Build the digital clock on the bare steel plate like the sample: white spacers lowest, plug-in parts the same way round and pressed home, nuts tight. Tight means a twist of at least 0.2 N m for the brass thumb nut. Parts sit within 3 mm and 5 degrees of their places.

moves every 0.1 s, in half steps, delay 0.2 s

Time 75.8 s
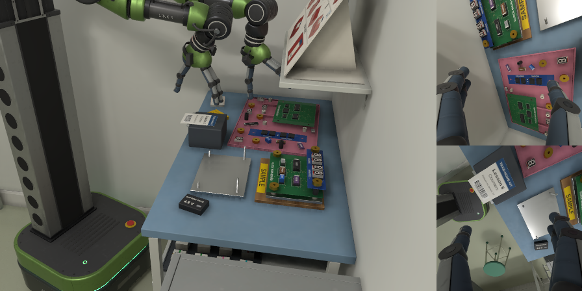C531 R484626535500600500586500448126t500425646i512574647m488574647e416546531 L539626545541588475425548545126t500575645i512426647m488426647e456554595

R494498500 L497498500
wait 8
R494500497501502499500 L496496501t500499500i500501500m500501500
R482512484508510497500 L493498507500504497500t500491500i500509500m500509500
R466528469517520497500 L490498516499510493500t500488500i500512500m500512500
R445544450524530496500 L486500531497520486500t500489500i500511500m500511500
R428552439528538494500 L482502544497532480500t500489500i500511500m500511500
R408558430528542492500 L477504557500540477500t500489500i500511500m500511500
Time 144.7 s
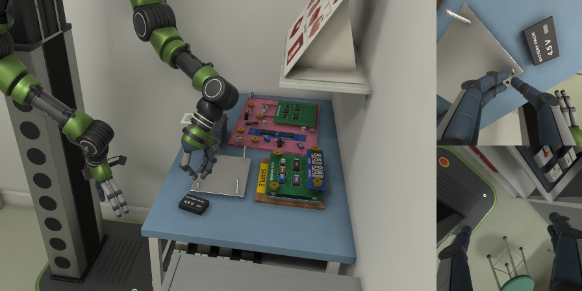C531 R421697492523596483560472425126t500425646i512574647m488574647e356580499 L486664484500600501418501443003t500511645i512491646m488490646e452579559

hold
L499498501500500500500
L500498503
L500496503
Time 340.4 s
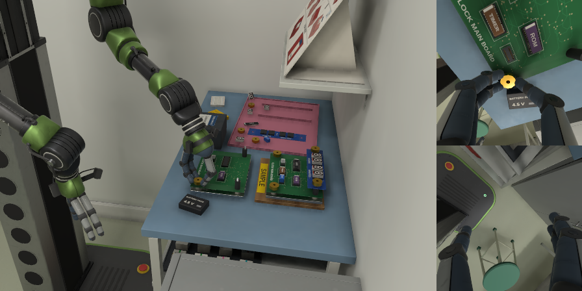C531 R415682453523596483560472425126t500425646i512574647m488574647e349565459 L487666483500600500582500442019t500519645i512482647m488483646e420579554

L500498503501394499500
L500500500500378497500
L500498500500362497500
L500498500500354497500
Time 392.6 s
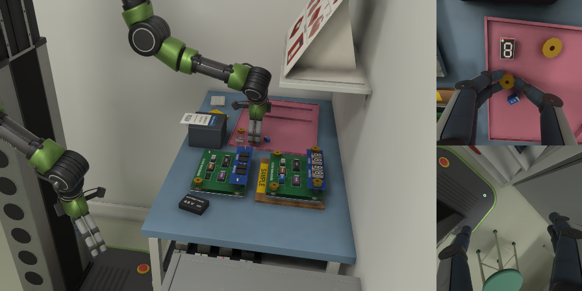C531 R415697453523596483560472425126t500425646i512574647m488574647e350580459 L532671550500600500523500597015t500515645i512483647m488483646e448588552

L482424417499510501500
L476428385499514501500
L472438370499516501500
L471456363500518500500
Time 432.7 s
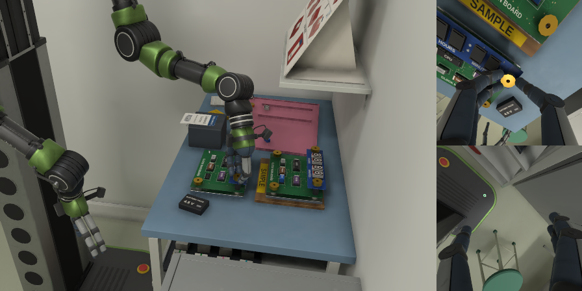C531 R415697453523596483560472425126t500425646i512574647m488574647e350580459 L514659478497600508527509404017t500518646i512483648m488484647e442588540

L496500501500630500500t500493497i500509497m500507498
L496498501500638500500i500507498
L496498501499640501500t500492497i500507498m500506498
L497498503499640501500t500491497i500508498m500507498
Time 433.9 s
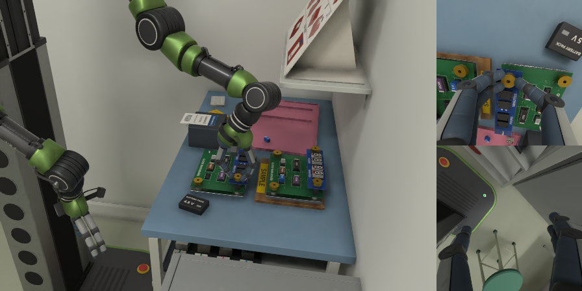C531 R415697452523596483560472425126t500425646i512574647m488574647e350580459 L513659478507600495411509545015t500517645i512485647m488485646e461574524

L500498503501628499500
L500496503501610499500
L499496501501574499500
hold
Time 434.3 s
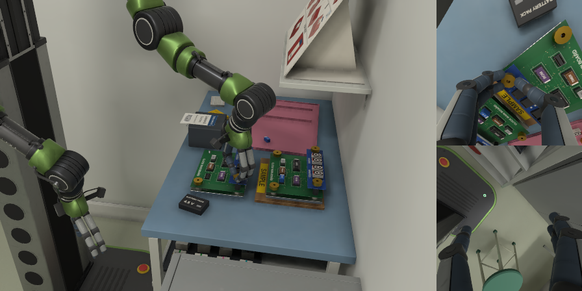C531 R415697453523596483560472425126t500425646i512574647m488574647e349580459 L514659479502600491465509593015t500517645i512485646m488485646e457575522

L499498501
hold
hold
L499498501501502499500t500493497i500506498m500506498
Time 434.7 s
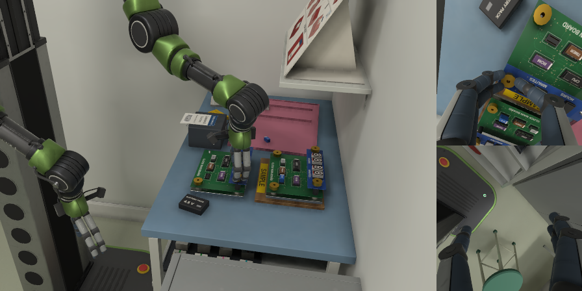C531 R415697452523596483560472425126t500425646i512574647m488574647e349580459 L514659479501600491481509598015t500517645i512485646m488485646e456576522

L499498501501500499500t500498499i500502499m500502499
L497498500501482496500t500501500i500499500m500499500
L497498500501458496500t500502500i500498500m500498500
L496498499501422496500t500502500i500497500m500497500
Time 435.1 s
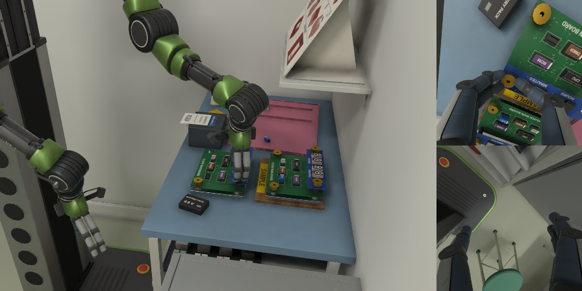C531 R415697452523596483560472425126t500425646i512574647m488574647e349580459 L514659479501600492480508598017t500518645i512484647m488484646e456575522

L497498500501390499500i500498500
L497498500500370500500t500501500
L497498500500362500500
L497498500500360500500
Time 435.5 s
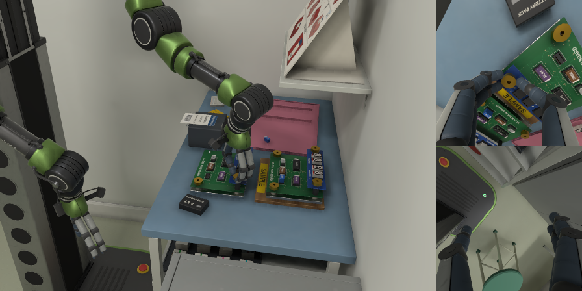C531 R415697452523596483560472425126t500425646i512574647m488574647e349580459 L513659478507600495425509565022t500521645i512481647m488481646e460573522

L497498500500360500500t500499500i500498500m500499500
L497498500499360501500
L497498500499360501500t500499500
L499498499499360501500
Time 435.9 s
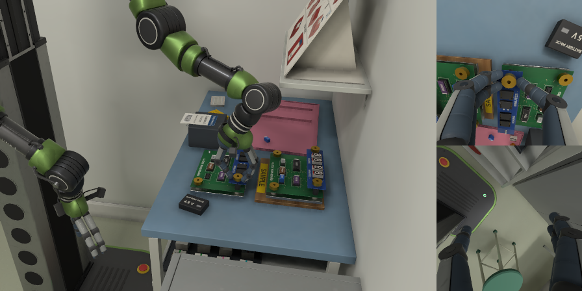C531 R415697452523596483560472425126t500425646i512574647m488574647e349580459 L513659478509600502400509500023t500520645i512480647m488481646e460575526

L500498500499360501500t500501500
L500498500500360500500
L500498500500360500500
L500498500499360499500
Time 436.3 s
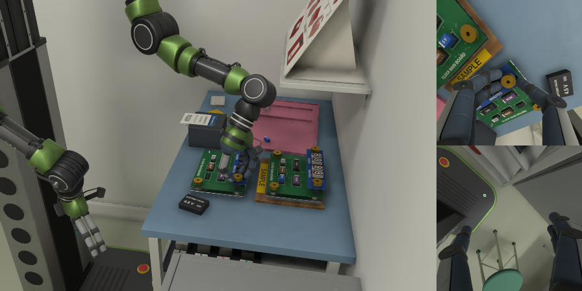C531 R415697453523596483560472425126t500425646i512574647m488574647e349580459 L514659478504600508440509421023t500521645i512480647m488480646e454582534

L500500500499362499500m500499500
L500500500499374499500
L500498500499392499500t500501501
L500498500499428499500
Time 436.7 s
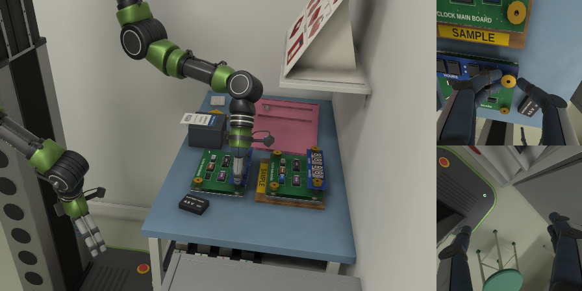C531 R415697453523596483560472425126t500425646i512574647m488574647e350580459 L514659478498600509505509401024t500521645i512480647m488480646e445587539

hold
hold
hold
hold
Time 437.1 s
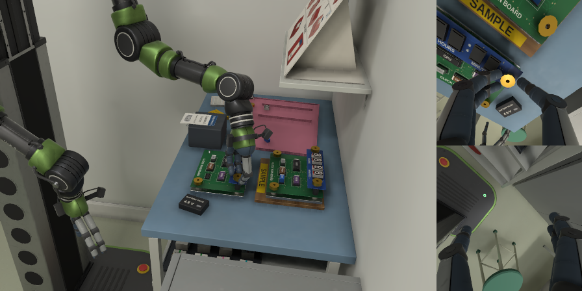C531 R415697453523596483560472425126t500425646i512574647m488574647e350580459 L514659477496600508536509407025t500522646i512480647m488479646e442588540

Lt500495500i500504500m500504500
L496498501500506500500t500494500i500505500
L496498501499520499500t500494500i500505500m500504500
L496498501500540497500i500501500m500505500
L496500501501574499500t500499499i500500499m500505500
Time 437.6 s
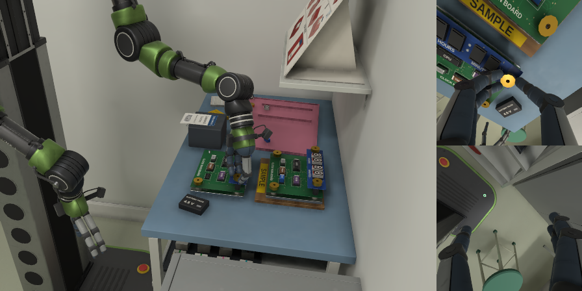C531 R415697453523596483560472425126t500425646i512574647m488574647e350580459 L514659477496600508533508406018t500518646i512482647m488482646e442588541

L496500501501606499500t500496499i500504499m500501500
L496500501500630500500t500491497i500507498m500502499
L496498501499638501500t500487495i500509497m500505497
L497498503499640501500t500487494m500507497
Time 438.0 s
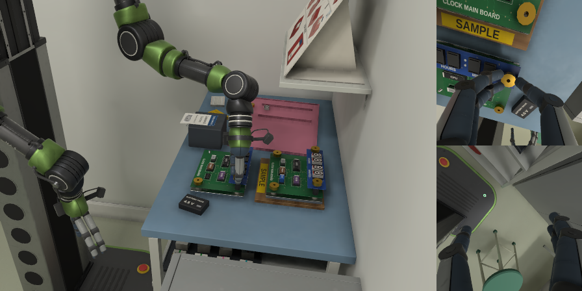C531 R415697452523596483560472425126t500425646i512574647m488574647e350580459 L514659478502600509481509402016t500517646i512483647m488484647e446586538

L497498503499640501500t500488495i500509497
L499498504499642501500
L499496504501642501500
L499496504501640501500
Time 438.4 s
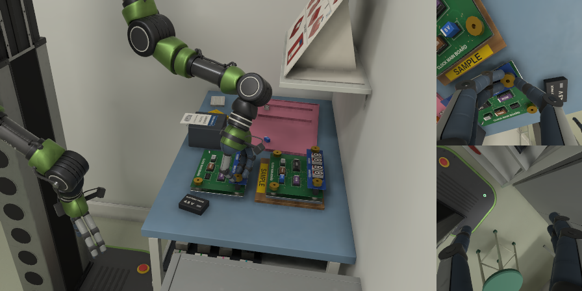C531 R415697453523596483560472425126t500425646i512574647m488574647e349580459 L513659478508600504416509447015t500516645i512484646m488485646e455581533

L500498503501640501500
L501498504501640501500
L501496504501642501500
L503496503501642499500
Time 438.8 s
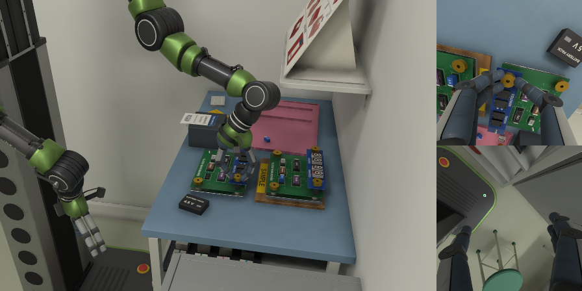C531 R415697453523596483560472425126t500425646i512574647m488574647e350580459 L513659479508600496407509535015t500516645i512484646m488485646e460575525

L501496501501640499500
L501496501501628499500
L501496501501610499500
L500498500501572499500
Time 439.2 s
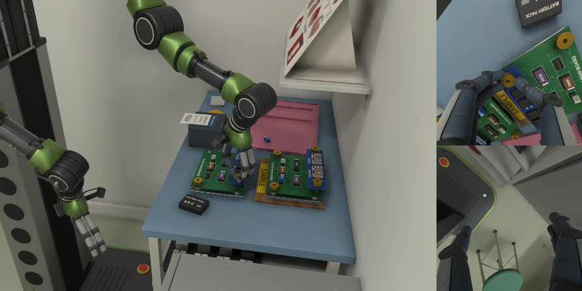C531 R415697453523596483560472425126t500425646i512574647m488574647e350580459 L514659479503600491458509591015t500516645i512484646m488485646e458574522

L500498500501538499500
hold
hold
hold
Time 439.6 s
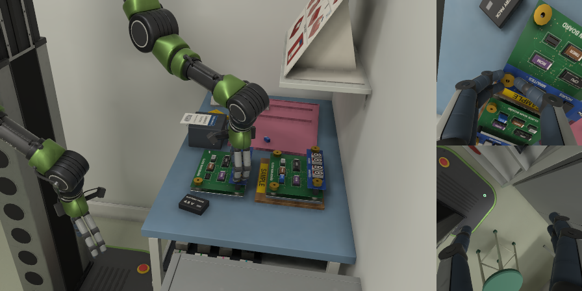C531 R415697453523596483560472425126t500425646i512574647m488574647e350580459 L514659479501600491480509598015t500516645i512483647m488485646e456576522

L497498500500502497500t500491497i500507498m500505499
L497498500500506497500t500497499i500502499m500502499
L499496499500522497500t500501500i500499500m500499500
L499496499503542497500t500502500i500498500m500498500
L499498499507580496500t500503500i500497500m500496500
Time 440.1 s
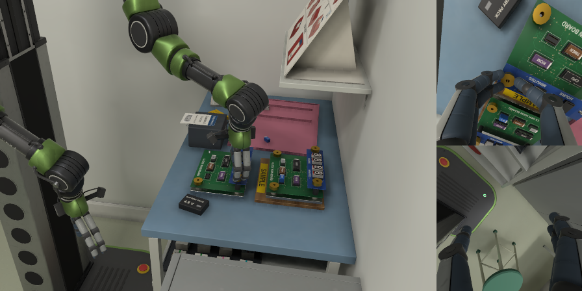C531 R415697453523596483560472425126t500425646i512574647m488574647e349580459 L514659479501600491484509598017t500517646i512482647m488485646e455576523

L501500499510610496500
L501504499511622494500
L501506499511610494500m500499500
L499506501508574494500m500501500
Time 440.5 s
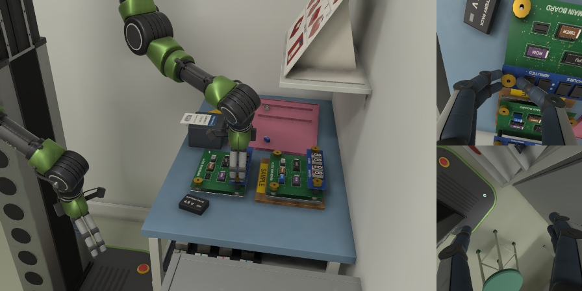C531 R415697452523596483560472425126t500425646i512574647m488574647e349580459 L514659478499600495529505596023t500520646i512480647m488481646e450580524

L499502501504538496500t500501500m500500501
hold
Lm500499500
hold
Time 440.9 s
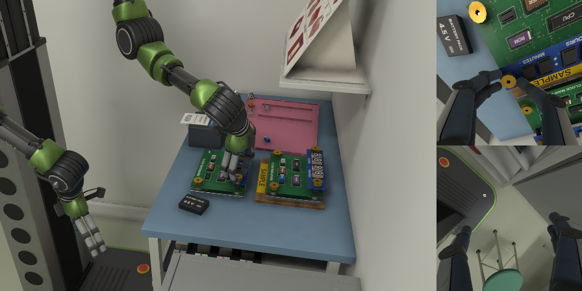C531 R415697452523596483560472425126t500425646i512574647m488574647e350580459 L514660478501600500565500576023t500521646i512480647m488481646e446582527

Lm500499500
Lt500494500i500506500m500504501
L497500503
L497500503501500501500t500494500m500505500
Lt500498499i500502499m500502499
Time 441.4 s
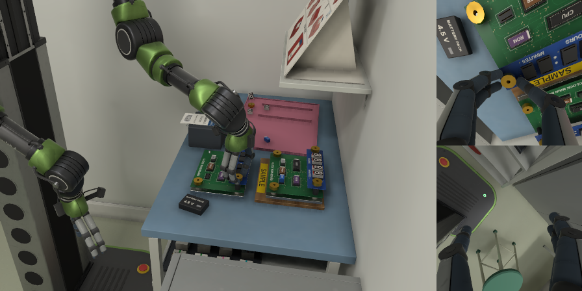C531 R415697452523596483560472425126t500425646i512574647m488574647e350580459 L514660478501600499565500576019t500519646i512483647m488482647e446583527

L497500503t500486494i500511496m500511496
Lt500474486i500520491m500520491
L497500503t500467480i500526487m500527487
Lt500468482
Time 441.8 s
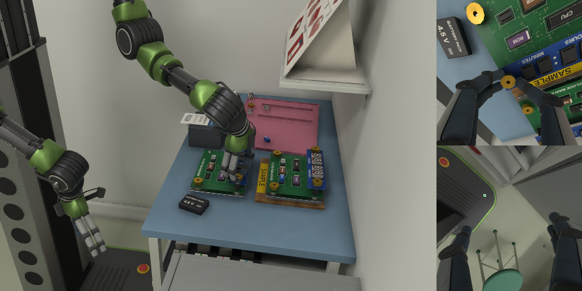C531 R415697452523596483560472425126t500425646i512574647m488574647e350580459 L514660479500600500565500576016t500517645i512484647m488484647e446582527

L496498501500502500500i500525488
L497498500500516500500t500470483
L499498501500532500500
L500498500500544500500
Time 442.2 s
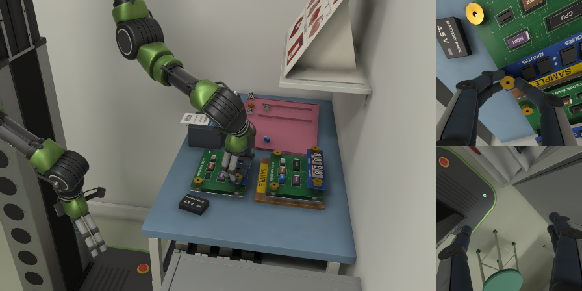C531 R415697453523596483560472425126t500425646i512574647m488574647e350580459 L514660479500600500566500575015t500516645i512485646m488484646e446582527

L499498499500548500500
L499498499500548500500
L499498501500548500500
L497498503499550499500i500527488m500522490
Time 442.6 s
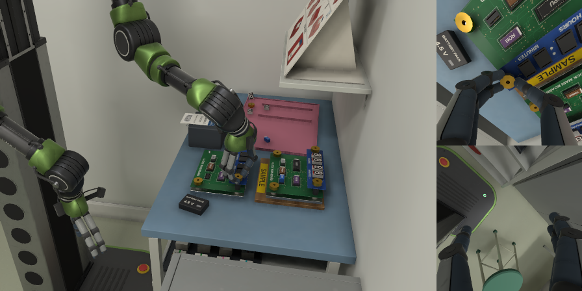C531 R415697452523596483560472425126t500425646i512574647m488574647e349580459 L514660478499600500583501556014t500516645i512484646m488486646e443585530

L497498503499550499500
L496498501499550499500
L497498503500550500500
L497498503500550500500
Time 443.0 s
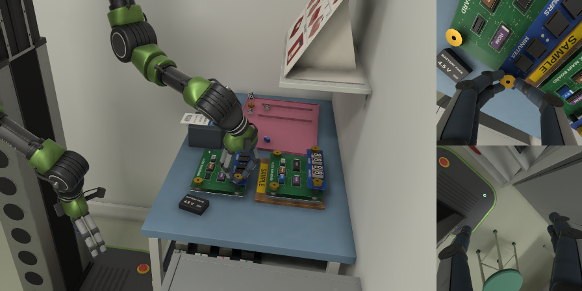C531 R415697452523596483560472425126t500425646i512574647m488574647e349580459 L514660478499600500595501531013t500515644i512484646m488487646e439587534

L497498503501550499500
L497498503500550497500
L497498503499550499500
L497498503500550500500
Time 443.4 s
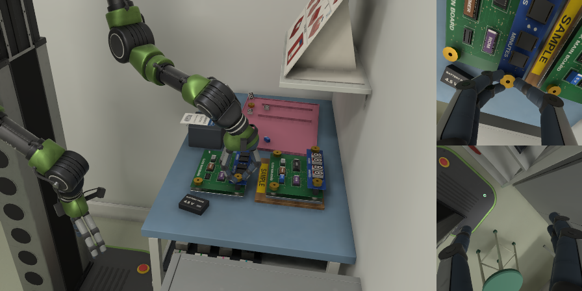C531 R415697452523596483560472425126t500425646i512574647m488574647e349580459 L514660478499600500600501503012t500515644i512484646m488488646e437589538

L497498503500548500500i500528487m500520490
L497498503500540500500
L499498504499530499500
L499498504499522499500
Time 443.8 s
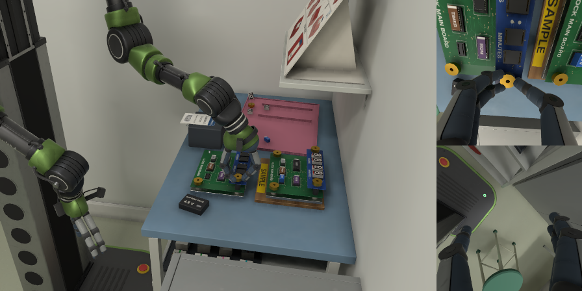C531 R415697452523596483560472425126t500425646i512574647m488574647e350580459 L514660477499600500597501475012t500515644i512483647m488488646e436590540

L499498504500520497500
L499498501500498500500
hold
hold
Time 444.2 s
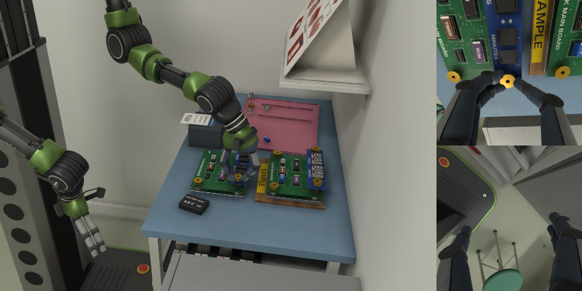C531 R415697452523596483560472425126t500425646i512574647m488574647e350580459 L514660477500600500595500468012t500515644i512483647m488488646e435590541

hold
hold
L499496504500514497500
L499496504500530497500t500471484i500528485
L499496504500540497500
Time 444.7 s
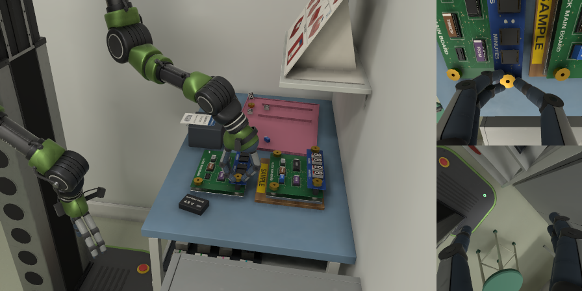C531 R415697452523596483560472425126t500425646i512574647m488574647e350580459 L514660477499600500596501472012t500515644i512483647m488488646e436590541

L499496504499542499500
L499496504499532499500
hold
hold
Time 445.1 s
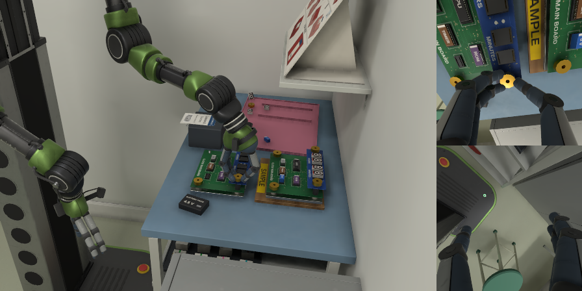C531 R415697452523596483560472425126t500425646i512574647m488574647e350580459 L514660477500600500588500452012t500515644i512483646m488488645e435590543

Li500530485m500518491
hold
hold
L499498504500500500500
